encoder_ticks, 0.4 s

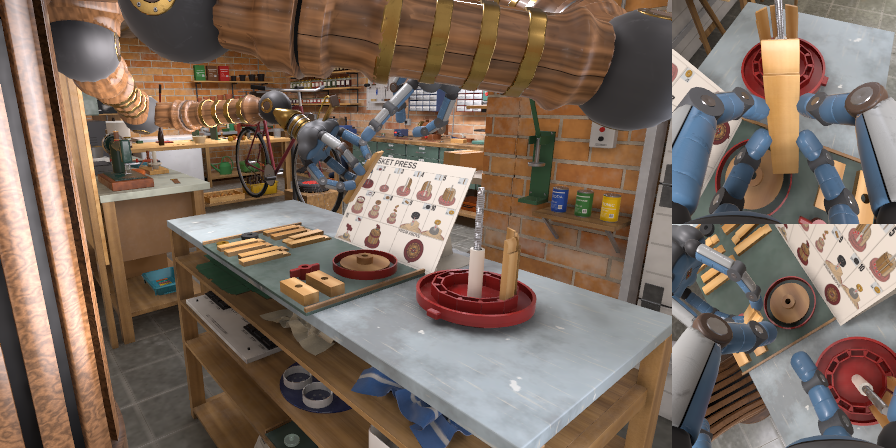R joints 51 78 -71 119 -85 77 -32, 632 -70 392, 15 58 -80, 17 -82 -55, 28, tips 0 -23 179, 146 0 157, 0 24 179, -145 0 158. L joints 67 74 -99 131 -101 38 -57, 585 41 270, 29 -78 -55, -57 -60 56, 38, tips 0 30 177, 29 -4 177, 3 -28 176, -29 3 176. Torso joints 466. Base. Camera -117 -721 439, 61 74 -27, 77 -64 -2
2633,2934,1245,3398,1077,2920,1687,28,0,-23,179,146,0,157,0,24,179,-145,0,158,2809,2886,922,3534,900,2477,1401,38,0,30,177,29,-4,177,3,-28,176,-29,3,176,466,0,0,2048

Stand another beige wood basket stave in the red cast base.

2624,2885,1203,3446,1022,2873,1656,27,0,-23,178,145,0,158,0,23,179,-145,0,158,2808,2886,923,3535,900,2477,1402,23,1,18,172,16,10,170,-9,-18,171,-17,-10,170,466,0,0,2048
